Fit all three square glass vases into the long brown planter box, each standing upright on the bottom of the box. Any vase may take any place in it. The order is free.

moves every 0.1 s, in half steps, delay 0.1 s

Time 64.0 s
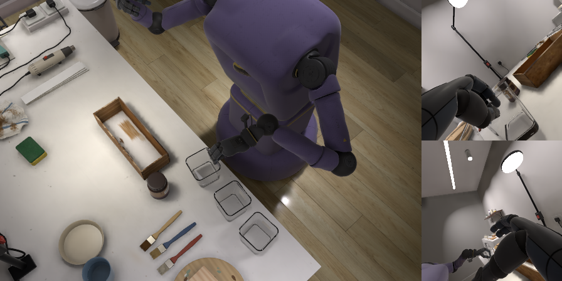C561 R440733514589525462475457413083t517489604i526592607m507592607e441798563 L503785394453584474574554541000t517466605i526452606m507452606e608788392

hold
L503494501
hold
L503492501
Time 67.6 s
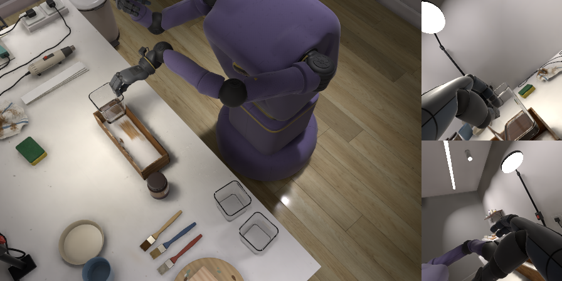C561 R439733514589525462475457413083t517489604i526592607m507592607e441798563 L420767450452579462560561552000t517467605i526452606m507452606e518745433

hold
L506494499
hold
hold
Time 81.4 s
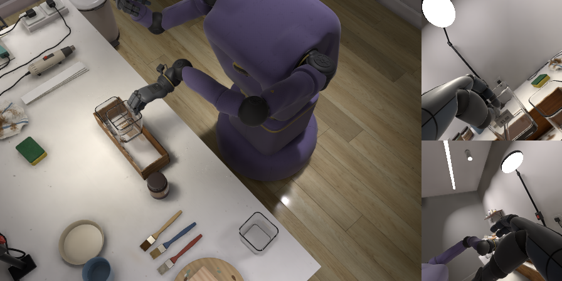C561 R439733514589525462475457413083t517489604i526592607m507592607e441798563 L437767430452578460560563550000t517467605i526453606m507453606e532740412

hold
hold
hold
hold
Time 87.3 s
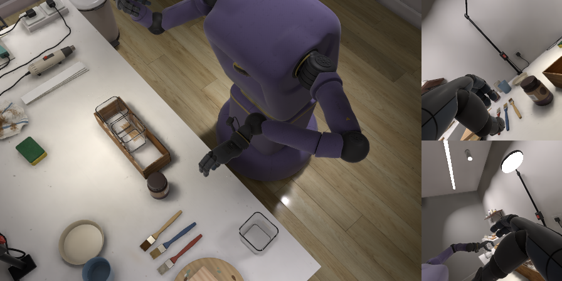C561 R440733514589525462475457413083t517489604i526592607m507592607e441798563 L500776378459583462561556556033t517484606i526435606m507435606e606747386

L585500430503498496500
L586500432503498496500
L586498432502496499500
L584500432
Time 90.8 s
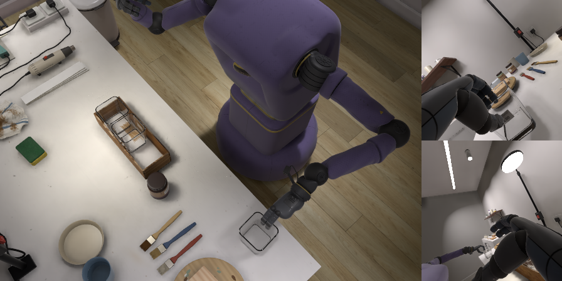C561 R440733514589525462475457413083t517489604i526592607m507592607e441798563 L544789342463585462560553560019t517478606i526443606m507443606e643762404

Lt500495500i500505500m500505500
Lt500495500i500505500m500505500
Lt500494500i500505500m500505500
Lt500494500i500505500m500505500
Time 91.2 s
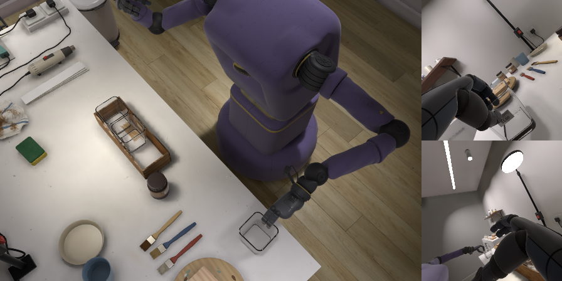C561 R440733514589525462475457413083t517489604i526592607m507592607e441798563 L544789342463585462560553560008t517472606i526449607m507449607e643762404

Lt500494500i500505500m500505500
Lt500499500i500505500m500505500
Lt501492497i500504498m500502499
Lt502480492i500511494m500506497
Lt504470485i500517489m500509495
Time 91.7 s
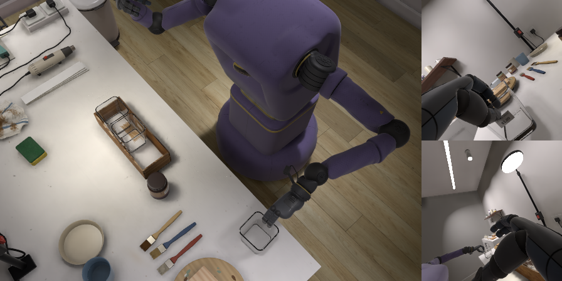C561 R440733514589525462475457413083t517489604i526592607m507592607e441798563 L544789342463585462560553560001t517468606i526452607m507452607e643762404

Lt504470484i500520488m500511494
Lt504470484i500521487m500512494
hold
Lt504471485
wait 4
L503494501
hold
hold
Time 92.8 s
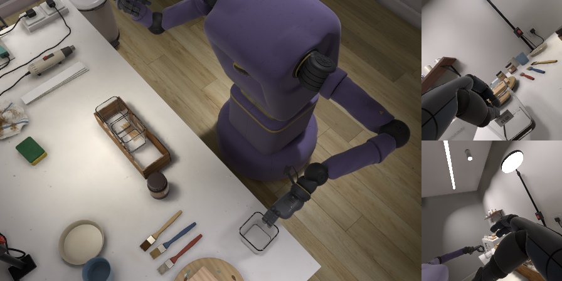C561 R440733514589525462475457413083t517489604i526592607m507592607e441798563 L544790342463585463560553560000t517466605i526452607m507452607e643762404

hold
L501490502
L501488502
L501484502
L502478504
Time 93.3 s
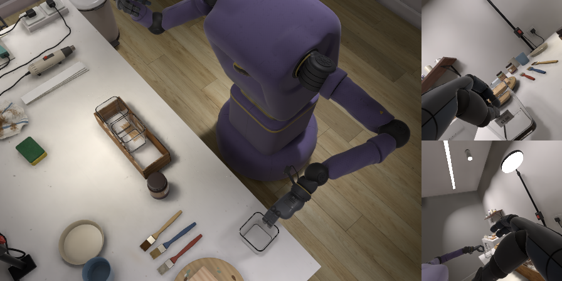C561 R440733514589525462475457413083t517489604i526592607m507592607e441798563 L544789342463585463560553560000t517467605i526452607m507452607e643761404

L500468504
L497456506
L494438510
L490426512
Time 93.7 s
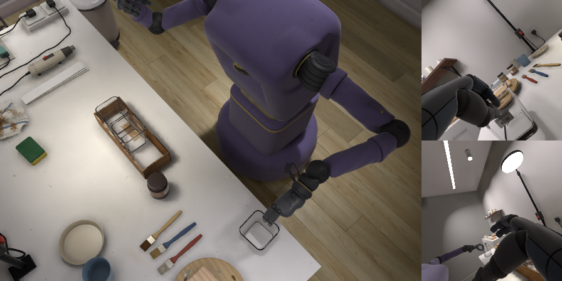C561 R440733514589525462475457413083t517489604i526592607m507592607e441798563 L543782342463585463560553561000t517466605i526452607m507452607e642761404

L483418518
L473418526
L460426535496500502500
L448440543497500504500
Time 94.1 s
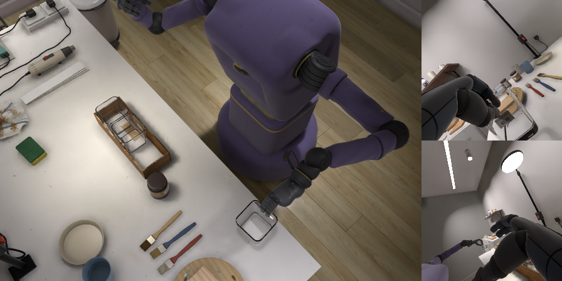C561 R440733514589525462475457413083t517489604i526592607m507592607e441798563 L538766346463585462560553560000t517466605i526452607m507452607e638757400

L437460552497502504500t504472485i500522486m500513493
L429476558497502504500
L428490561496502505500
L426494562496502505500e440468468
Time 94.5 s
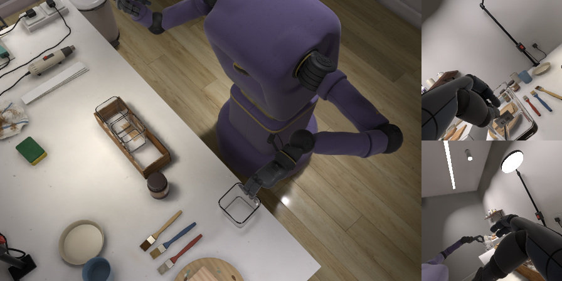C561 R440733514589525462475457413083t517489604i526592607m507592607e441798563 L524760357461584462559555559000t517467605i526452607m507452607e628752394

L428496561496502505500e432464470
L428496561496504505500
L426498560
L426496560497502504500
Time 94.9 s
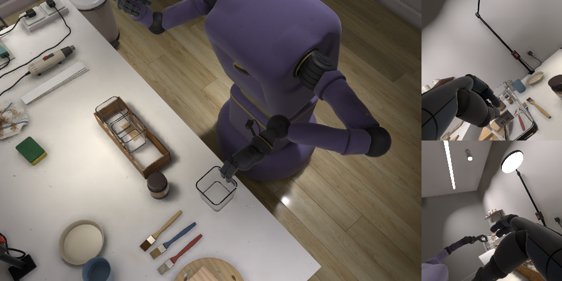C561 R440733514589525462475457413083t517489604i526592607m507592607e441798563 L508760370458582461559557557000t517466605i526452607m507452607e613746388

L428494561496502505500
L428496561496502505500e408476488
L427496559497502504500e404476494
L427496559497502504500e405476501
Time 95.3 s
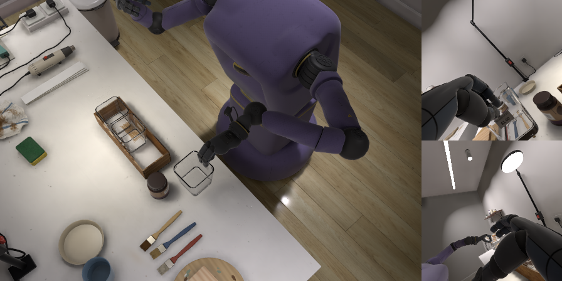C561 R440733514589525462475457413083t517489604i526592607m507592607e441798563 L491760383456580459559560555000t517466605i526452607m507452607e593740385

L428494561496504505500
L430496560
L429496558497502504500
L427496559496502505500
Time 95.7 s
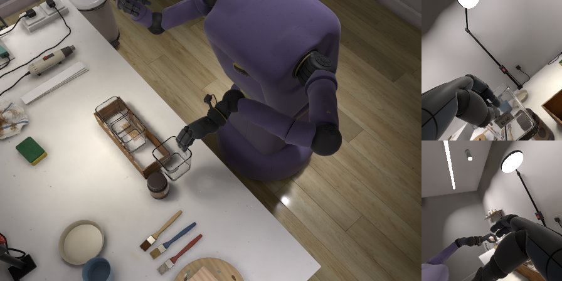C561 R440733514589525462475457413083t517489604i526592607m507592607e441798563 L475760395454579459559561553000t517466605i526452607m507452607e573737388

L429498558
L434502555497502504500
L444508548
L454516538
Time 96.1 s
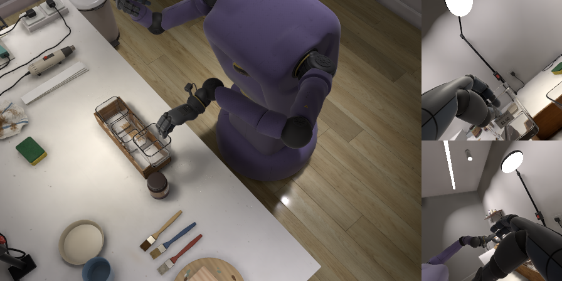C561 R439733514589525462475457413083t517489604i526592607m507592607e441798563 L459761408452577458558563551000t517466605i526452607m507452607e555737394

L470520525
L487516514
L498508505t504473486m500514492
hold
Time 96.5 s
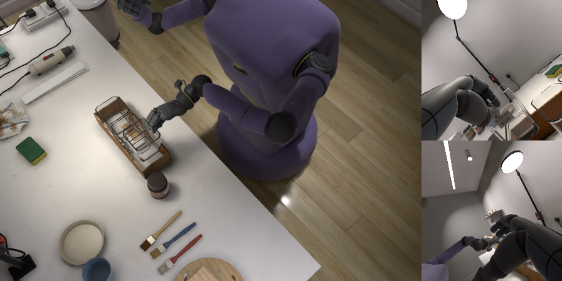C561 R439733514589525462475457413083t517489604i526592607m507592607e441798563 L453766412452577458558563551000t517466605i526452607m507452607e550739397

hold
hold
hold
hold
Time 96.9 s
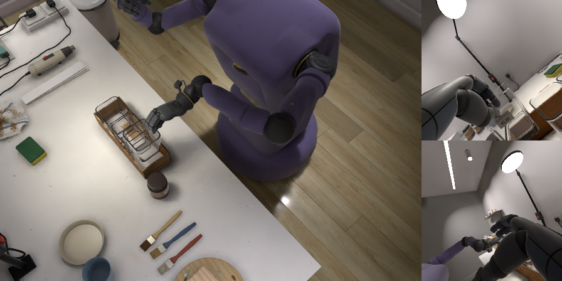C561 R439733514589525462475457413083t517489604i526592607m507592607e441798563 L453766412452577458558564551000t517467605i526452607m507452607e550739397

L504494500
L506496499
hold
hold
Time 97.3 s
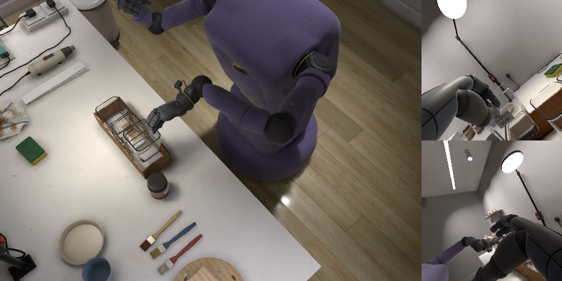C561 R439733514589525462475457413083t517489604i526592607m507592607e441798563 L453767412452577458558564551000t517467605i526452607m507452607e550739396

L503494501
L503496501
L501506502
L500518504500500500500
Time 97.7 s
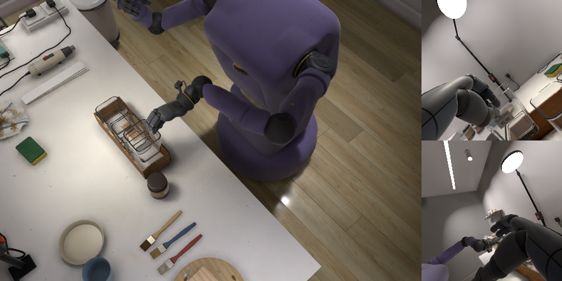C561 R440733514589525462475457413083t517489604i526592607m507592607e441798563 L453767412452577458558564551000t517467605i526452607m507452607e550740396

L500532504
L500540504502500499500
L501546502
L503546501
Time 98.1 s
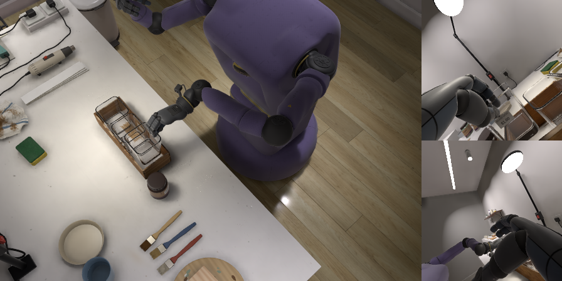C561 R439733514589525462475457413083t517489604i526592607m507592607e441798563 L453775413453578459559562551000t517467605i526452607m507452607e548744396

L503542501
L503536501
L503524501e493510504
L503516501e492498506
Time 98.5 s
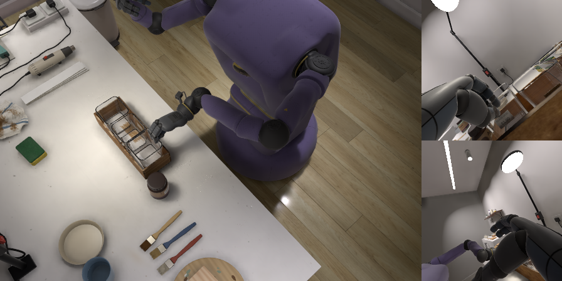C561 R439733514589525462475457413083t517489604i526592607m507592607e441798563 L453785413453578459559562551000t517467605i526452607m507452607e547749396

L503508501e494496506
L503508501t503473487i500523485e495500503
Le495500503
hold
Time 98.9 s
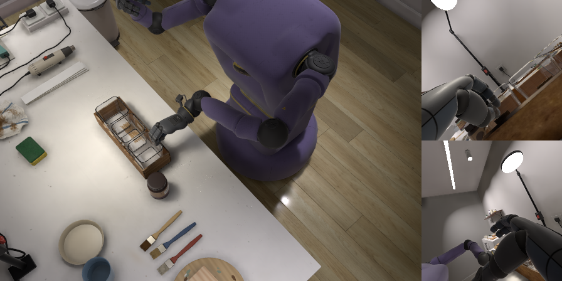C561 R439734514589525462475457413083t517489604i526592607m507592607e441798563 L453788413453578459559562551000t517467605i526452607m507452607e546748397

hold
hold
L503498501
L503500501
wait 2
L502500499500500500500t502486494i500512493m500507496
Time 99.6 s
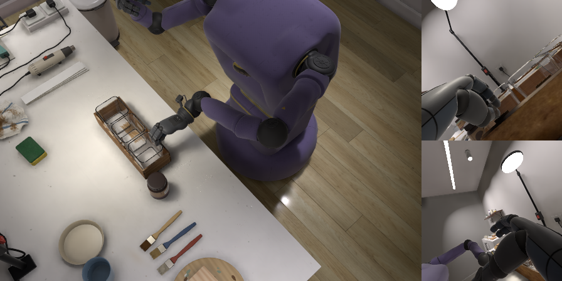C561 R440733514589525462475457413083t517489604i526592607m507592607e441798563 L453788413453578459559562551000t517467605i526452607m507452607e546748397

L502498499t500501500i500501500m500501500
L503494501t500502500i500498500m500498500
L503490501t500504500i500496500m500496500
L503488501t500510500i500490499m500491499
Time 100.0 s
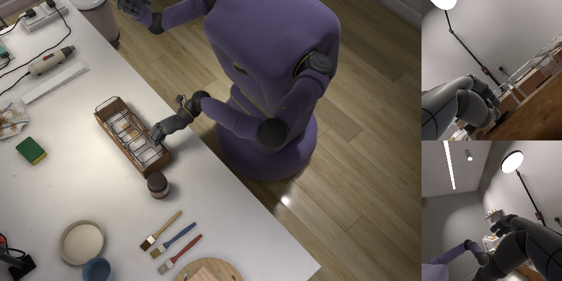C561 R439733514589525462475457413083t517489604i526592607m507592607e441798563 L453788413453579460559562551005t517470605i526449607m507449607e546747397

L503484501t500524499i500478498m500479498
L503474501t500521500i500481499m500483499
L504460500500500500500t500513500i500488500m500488500
L510444502501500497500
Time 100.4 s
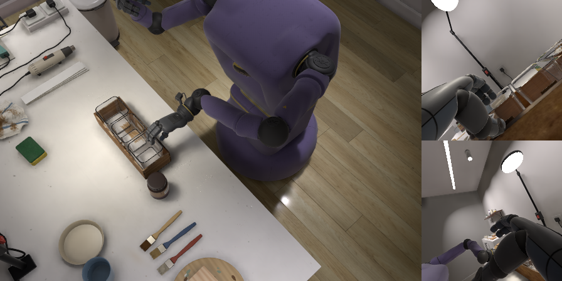C561 R439733514589525462475457413083t517489604i526592607m507592607e441798563 L453783413453578459559562551044t517490606i526430606m507430606e547744397

L521430505503500496500
L537428510503500496500
L550432512504500498500
L555436514504500498500e537458494
